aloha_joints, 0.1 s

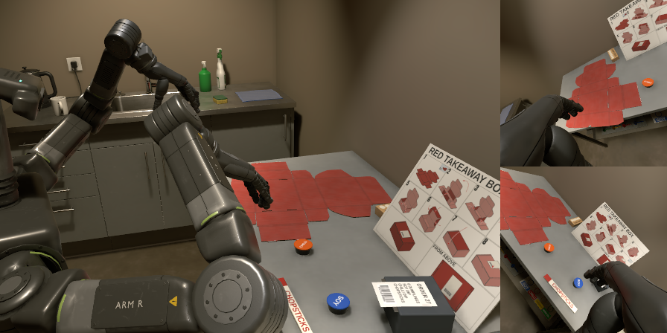R joints 110 46 -59 121 84 -110 70, 402 -172 1143, 0 0 -100, 100 0 0, 96, tips 15 -12 123, 21 106 124, 4 106 125, -13 107 122, -28 104 102. L joints 116 42 -55 99 81 -115 51, 448 215 1236, 0 0 -100, -100 0 0, 96, tips 15 12 123, 21 -106 124, 4 -106 125, -13 -107 122, -28 -104 102. Torso joints 239. Base. Camera 88 -785 1530, 46 79 -40, 86 -51 -3
[2.028, 0.740, -0.957, 1.728, 1.415, -2.011, 0.889, 1.00, 0.015, 0.012, 0.123, 0.021, -0.106, 0.124, 0.004, -0.106, 0.125, -0.013, -0.107, 0.122, -0.028, -0.104, 0.102, 1.923, 0.804, -1.031, 2.115, 1.467, -1.920, 1.222, 1.00, 0.015, -0.012, 0.123, 0.021, 0.106, 0.124, 0.004, 0.106, 0.125, -0.013, 0.107, 0.122, -0.028, 0.104, 0.102, 0.239, 0.000, 0.000, 0.000]

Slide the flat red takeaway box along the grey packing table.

[2.026, 0.745, -0.957, 1.725, 1.415, -2.008, 0.883, 1.00, 0.015, 0.012, 0.123, 0.021, -0.106, 0.124, 0.004, -0.106, 0.125, -0.013, -0.107, 0.122, -0.028, -0.104, 0.102, 1.925, 0.797, -1.034, 2.112, 1.466, -1.922, 1.224, 1.00, 0.015, -0.012, 0.123, 0.021, 0.106, 0.124, 0.004, 0.106, 0.125, -0.013, 0.107, 0.122, -0.028, 0.104, 0.102, 0.239, 0.004, 0.011, -0.008]
